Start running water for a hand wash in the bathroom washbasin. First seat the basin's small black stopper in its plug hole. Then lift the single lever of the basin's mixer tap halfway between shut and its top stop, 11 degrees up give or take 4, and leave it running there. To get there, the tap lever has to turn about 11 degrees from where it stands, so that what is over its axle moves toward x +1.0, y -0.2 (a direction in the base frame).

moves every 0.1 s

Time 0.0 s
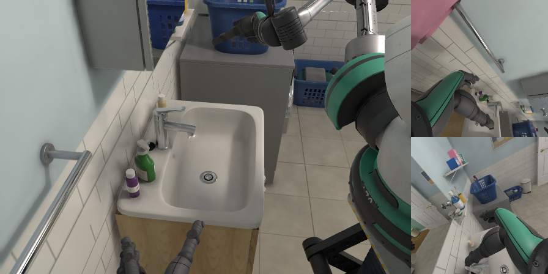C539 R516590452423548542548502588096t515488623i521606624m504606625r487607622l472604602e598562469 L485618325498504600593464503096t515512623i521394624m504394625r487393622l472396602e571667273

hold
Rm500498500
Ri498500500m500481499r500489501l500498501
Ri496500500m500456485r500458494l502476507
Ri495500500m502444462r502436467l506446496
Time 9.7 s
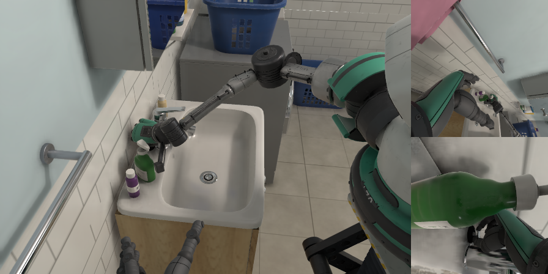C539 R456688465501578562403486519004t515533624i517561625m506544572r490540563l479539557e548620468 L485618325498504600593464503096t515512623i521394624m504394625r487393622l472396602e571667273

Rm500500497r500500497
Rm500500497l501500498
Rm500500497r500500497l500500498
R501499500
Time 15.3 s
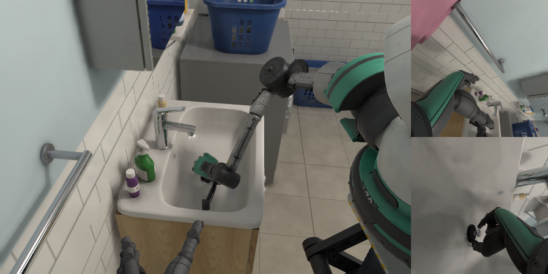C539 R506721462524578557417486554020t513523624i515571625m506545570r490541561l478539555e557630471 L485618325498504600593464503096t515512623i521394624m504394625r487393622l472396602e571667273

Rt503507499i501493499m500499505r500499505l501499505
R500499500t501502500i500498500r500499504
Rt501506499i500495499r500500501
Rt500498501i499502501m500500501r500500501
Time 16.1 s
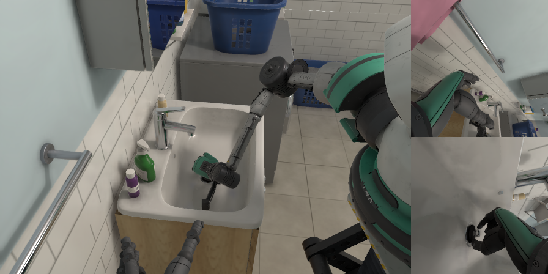C539 R506720462524578557417486554017t515524625i515569625m507544574r490540566l479539559e557630471 L485618325498504600593464503096t515512623i521394624m504394625r487393622l472396602e571667273

R501486497t501491500i500509500
R501475495500499501500t500493500
R501468492500498502500
R499466490498494506500
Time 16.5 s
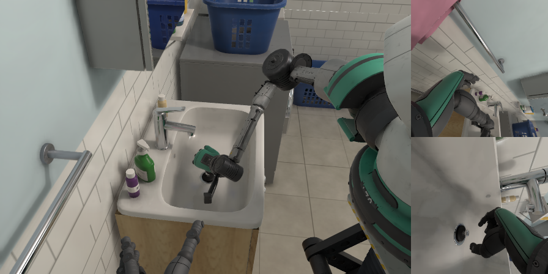C539 R506711460522579557416485553029t515517625i515577625m507544574r490540566l479539559e559626474 L485618325498504600593464503096t515512623i521394624m504394625r487393622l472396602e571667273

R497468488497490510500
R496472487497489512500
R495475487497489512500
R495475488497489512500
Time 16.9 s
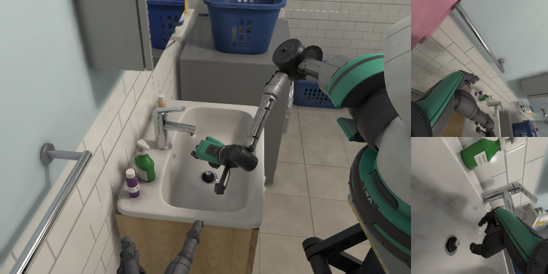C539 R503697454496584555412471538029t515516625i515577625m507544574r490540566l479539559e566620479 L485618325498504600593464503096t515512623i521394624m504394625r487393622l472396602e571667273

R496475489496488513500
R496474492496488513500
R496473495497489512500
R496471497497489512500
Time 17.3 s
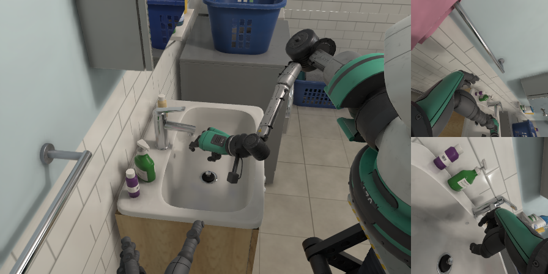C539 R500685450471583548414456525029t515516625i515578625m507544574r490540566l479539559e576615482 L485618325498504600593464503096t515512623i521394624m504394625r487393622l472396602e571667273

R495469500496488512500
R495467503496488512500
R496466506497488513500
R496465510497489513500e539482500
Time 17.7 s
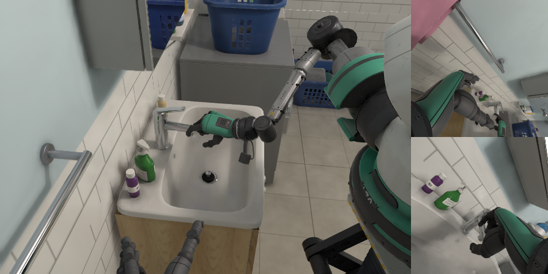C539 R497672451451578538419443514029t515516625i515578625m507544574r490540566l479539559e590606485 L485618325498504600593464503096t515512623i521394624m504394625r487393622l472396602e571667273

R495464512496489512500
R496466512496490510500
R497472511498491508500
R497479508498494507500
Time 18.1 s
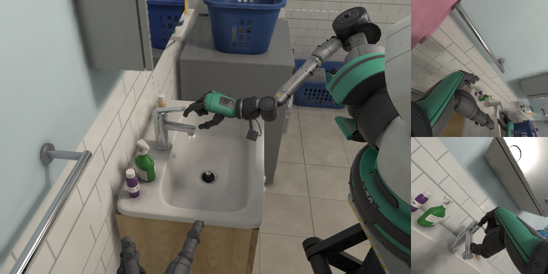C539 R494656456433570525428430505029t515516625i515578625m507544574r490540566l479539559e606599483 L485618325498504600593464503096t515512623i521394624m504394625r487393622l472396602e571667273

R498487505499496505500
R499494503
hold
R500499500
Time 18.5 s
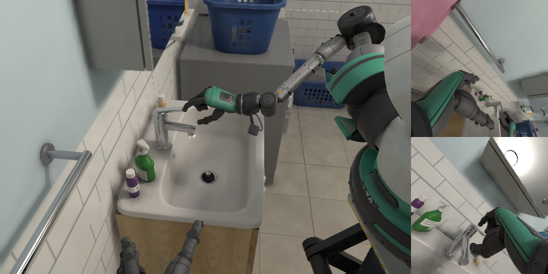C539 R494654457430568523431428503029t515516625i515578625m507544574r490540566l479539559e609598482 L485618325498504600593464503096t515512623i521394624m504394625r487393622l472396602e571667273

hold
hold
hold
R494499505
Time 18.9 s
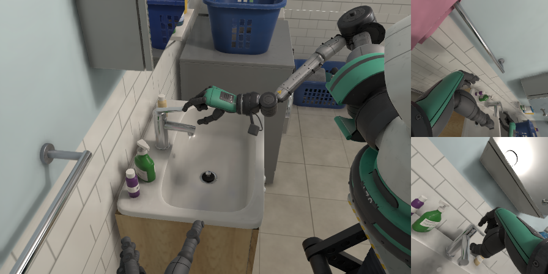C539 R494654457430568523431428504029t515516625i515578625m507544574r490540566l479539559e609598482 L485618325498504600593464503096t515512623i521394624m504394625r487393622l472396602e571667273

R488498510
R481498515
R477498518
R476497515
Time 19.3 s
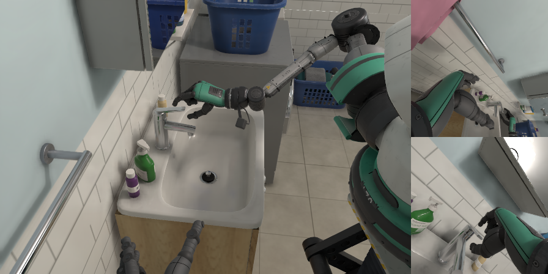C539 R485653464430568522431428504029t515516625i515578625m507544574r490540566l479539559e605600483 L485618325498504600593464503096t515512623i521394624m504394625r487393622l472396602e571667273

R479497510
R485496505
R491496502
R496494501
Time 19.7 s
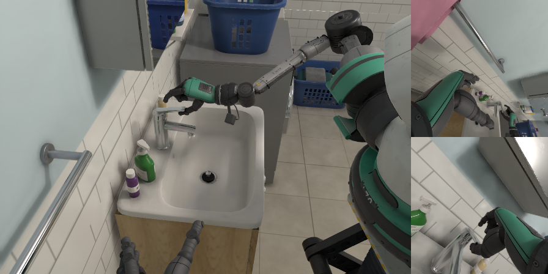C539 R479652466431568522430428504030t515515625i515578625m507544574r490540566l479539559e601601484 L485618325498504600593464503096t515512623i521394624m504394625r487393622l472396602e571667273

R499493500
R500492500t500503500
R500491500
R501490500t499508499 L501499499
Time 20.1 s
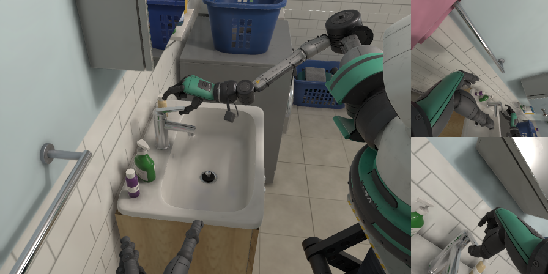C539 R478650466430568522431428504036t516509625i515578625m507544574r490540566l479539559e601601484 L485618325498504600593463503096t515512623i521394624m504394625r487393622l472396602e571667273

R501490499t499510499
R501492499t498512499
Rt498513499
R502497499t498513499
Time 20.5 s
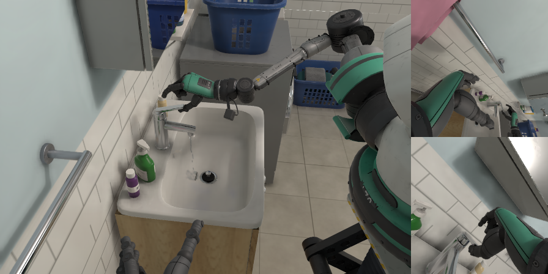C539 R478648466430568523431428503034t516511624i515578625m507544574r490540566l479539559e602601484 L485618325498504600593464503096t515512623i521394624m504394625r487393622l472396602e571667273

Rt498514499
Rt498514499
hold
Rt498513498
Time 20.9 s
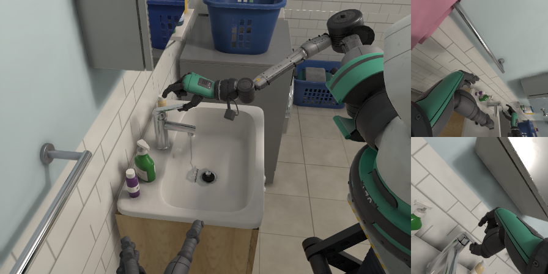C539 R479648466430568523431428504030t515515625i515578625m507544574r490540566l479539559e602601484 L485618325498504600593464503096t515512623i521394624m504394625r487393622l472396602e571667273

hold
Rt498512498
hold
hold
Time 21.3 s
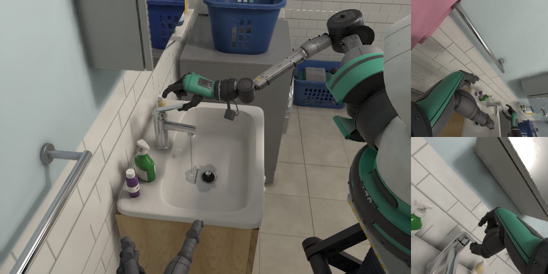C539 R479648466430568523431428504029t515516624i515578625m507544574r490540566l479539559e602601484 L485618325498504600593463503096t515512623i521394624m504394625r487393622l472396602e571667273

hold
hold
hold
hold
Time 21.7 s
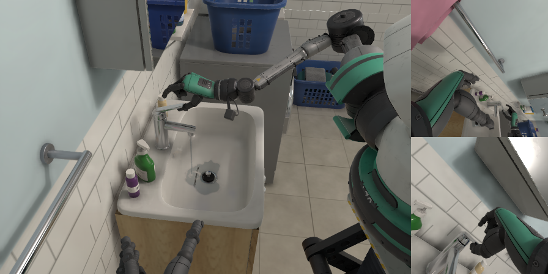C539 R479648466430568523431428504029t515516624i515578625m507544574r490540566l479539559e602601484 L485618325498504600593464503096t515512623i521394624m504394625r487393622l472396602e571667273

hold
hold
hold
hold
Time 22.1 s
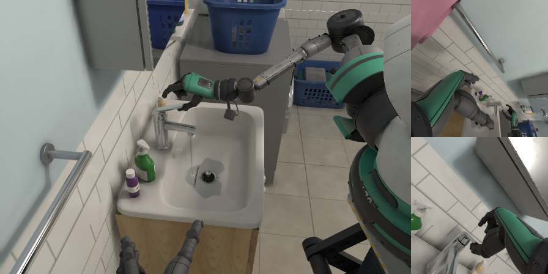C539 R479648466430568523431428504029t515516624i515578625m507544574r490540566l479539559e602601484 L485618325498504600593464503096t515512623i521394624m504394625r487393622l472396602e571667273

hold
Rt498511499
hold
hold
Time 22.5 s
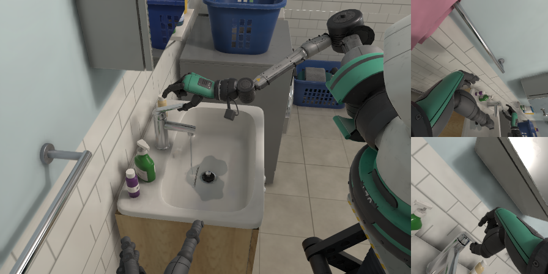C539 R479648466430568523431428504029t515516625i515578625m507544574r490540566l479539559e602601484 L485618325498504600593464503096t515512623i521394624m504394625r487393622l472396602e571667273

hold
hold
Rt498512498
hold
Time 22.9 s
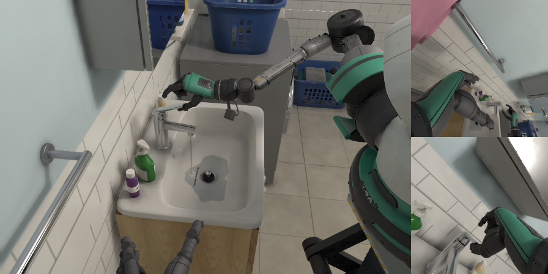C539 R479648466430568523431428504029t515516625i515578625m507544574r490540566l479539559e602601484 L485618325498504600593464503096t515512623i521394624m504394625r487393622l472396602e571667273

hold
hold
hold
hold
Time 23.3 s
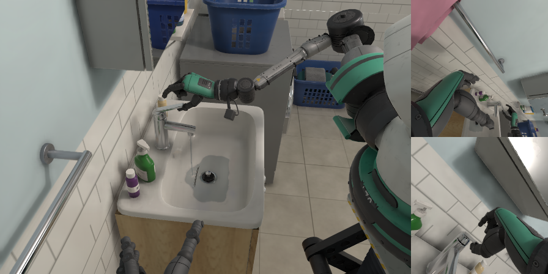C539 R479648466430568523431428504029t515517624i515578625m507544574r490540566l479539559e602601484 L485618325498504600593464503096t515512623i521394624m504394625r487393622l472396602e571667273

Rt498511498
hold
hold
hold
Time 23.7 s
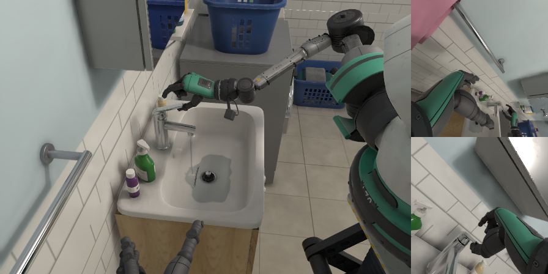C539 R479648466430568523431428504029t515517624i515578625m507544574r490540566l479539559e602601484 L485618325498504600593464503096t515512623i521394624m504394625r487393622l472396602e571667273

Rt498510498
hold
hold
hold
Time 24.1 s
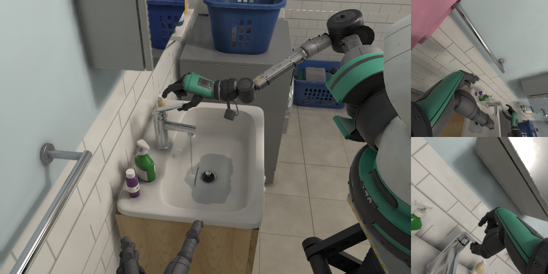C539 R478648466430568523431428504029t515517624i515578625m507544574r490540566l479539559e602601484 L485618325498504600593463503096t515512623i521394624m504394625r487393622l472396602e571667273

hold
hold
Rt498510499
hold
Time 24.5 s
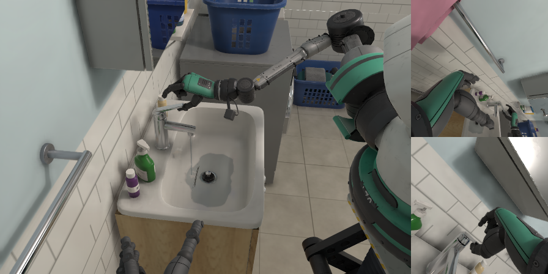C539 R478648466430568523431428504029t515517624i515578625m507544574r490540566l479539559e602601484 L485618325498504600593463503096t515512623i521394624m504394625r487393622l472396602e571667273

hold
hold
hold
hold
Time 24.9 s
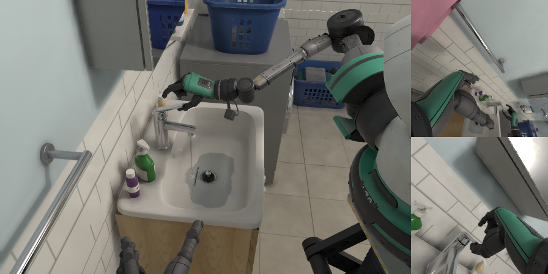C539 R479648466430568523431428504029t515517624i515578625m507544574r490540566l479539559e602601484 L485618325498504600593464503096t515512623i521394624m504394625r487393622l472396602e571667273

hold
hold
hold
hold
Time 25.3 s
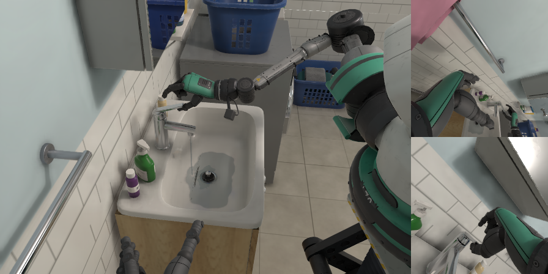C539 R479648466430568523431428504029t515517624i515578625m507544574r490540566l479539559e602601484 L485618325498504600593464503096t515512623i521394624m504394625r487393622l472396602e571667273

hold
hold
Rt498509499
hold
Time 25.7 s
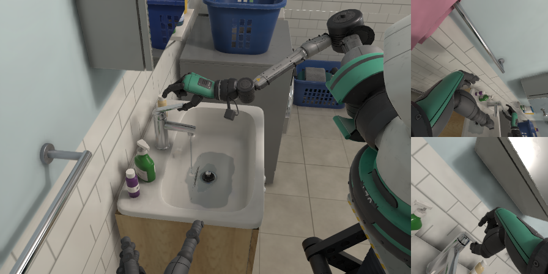C539 R479648466430568523431428504029t515516624i515578625m507544574r490540566l479539559e602601484 L485618325498504600593464503096t515512623i521394624m504394625r487393622l472396602e571667273

hold
hold
hold
hold
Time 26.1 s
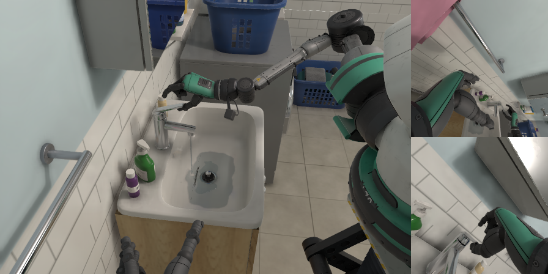C539 R479648466430568523431428504029t515516624i515578625m507544574r490540566l479539559e602601484 L485618325498504600593464503096t515512623i521394624m504394625r487393622l472396602e571667273

hold
hold
hold
hold
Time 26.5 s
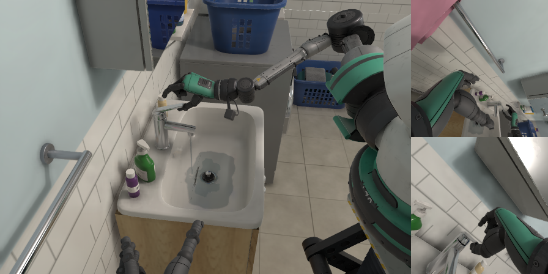C539 R479648466430568523431428504029t515516624i515578625m507544574r490540566l479539559e602601484 L485618325498504600593464503096t515512623i521394624m504394625r487393622l472396602e571667273

hold
hold
hold
hold
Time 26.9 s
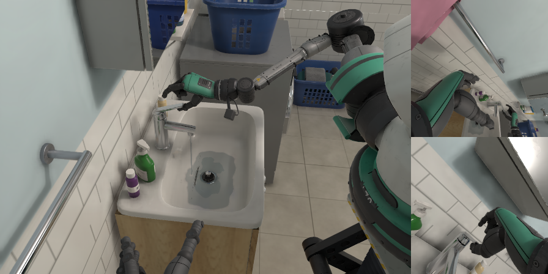C539 R479648466430568523431428504029t515517624i515578625m507544574r490540566l479539559e602601484 L485618325498504600593464503096t515512623i521394624m504394625r487393622l472396602e571667273

hold
hold
hold
hold
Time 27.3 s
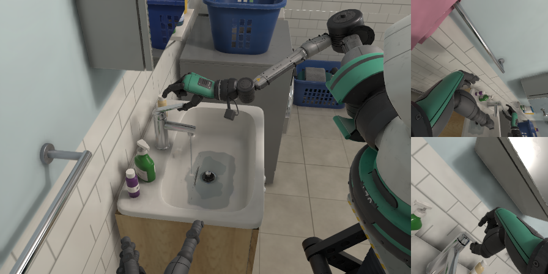C539 R479648466430568523431428504029t515517624i515578625m507544574r490540566l479539559e602601484 L485618325498504600593464503096t515512623i521394624m504394625r487393622l472396602e571667273

hold
hold
hold
hold
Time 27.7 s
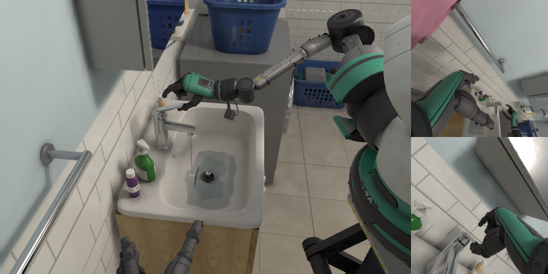C539 R479648466430568523431428504029t515517624i515578625m507544574r490540566l479539559e602601484 L485618325498504600593464503096t515512623i521394624m504394625r487393622l472396602e571667273

hold
Rt498508499
hold
R503498500t498504499i500504500
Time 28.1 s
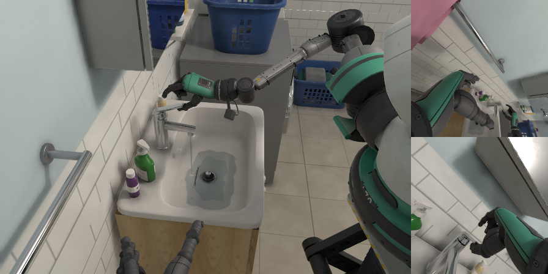C539 R479648466430568523431428504029t515516624i515578625m507544574r490540566l479539559e602600484 L485618325498504600593464503096t515512623i521394624m504394625r487393622l472396602e571667273

R508498499t498497500i500509500
R516499499t498489500i500514500
R526500501t498480500i500517500
R533500505t501477499i500517499
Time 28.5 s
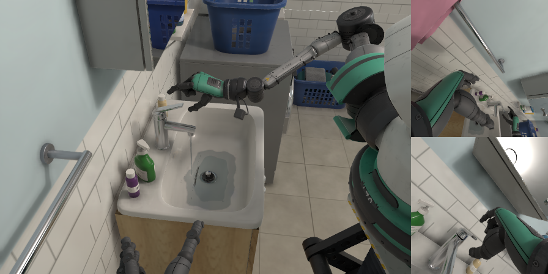C539 R487647466430568523431428503052t513502625i515595625m507544574r490540566l479539559e608598483 L485618325498504600593464503096t515512623i521394624m504394625r487393622l472396602e571667273

R537498512t502481498i500514498
R538496516e545493482
R534496516
R528496514499500499500
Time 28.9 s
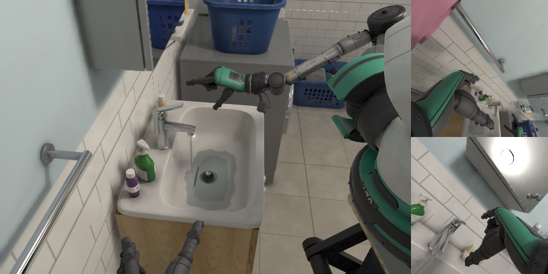C539 R502646472430568523431428504071t515488623i515606624m507544574r490540566l479539559e626595475 L486618325498504600593464503096t515512623i521394624m504394625r487393622l472396602e571667273

R519497510
R512498506
hold
hold
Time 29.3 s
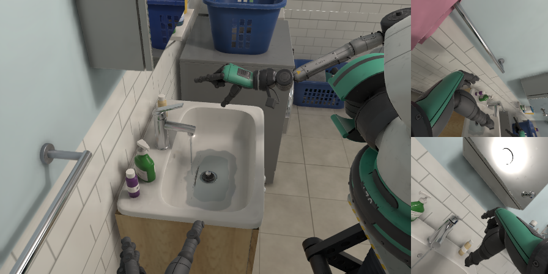C539 R507645474431568522431428504072t515488623i515606624m507544574r490540566l479539559e633595471 L485618325498504600593464503096t515512623i521394624m504394625r487393622l472396602e571667273

hold
hold
hold
hold
